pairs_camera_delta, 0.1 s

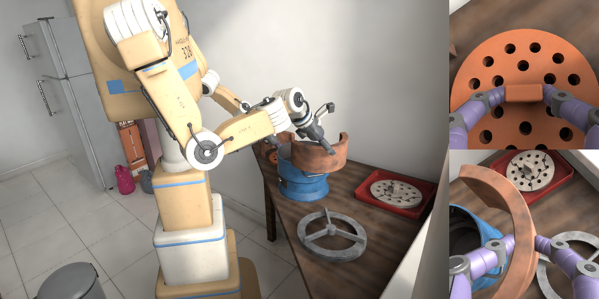R 321 -4 884, 66 52 54, 18 59 -79, 11, tips 0 -14 145, 0 14 146. L 295 19 1394, 67 65 36, 7 43 -90, 29, tips 0 23 145, 0 -23 146. Base. Camera 682, -11 -90 -43

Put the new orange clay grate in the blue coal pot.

R: position x=+0 y=-1 z=-1 rotation rx=+0.4 ry=+0.0 rz=+0.0 grip=-11 thumb thumb_x=+0 thumb_y=+30 thumb_z=-19 index index_x=+0 index_y=-40 index_z=-26 | L: position x=-2 y=-19 z=-10 rotation rx=+0.0 ry=+0.0 rz=+0.0 grip=-15 thumb thumb_x=+0 thumb_y=-30 thumb_z=-15 index index_x=+0 index_y=+44 index_z=-25 | base forward=+0 left=+0 turn_left=+0.0
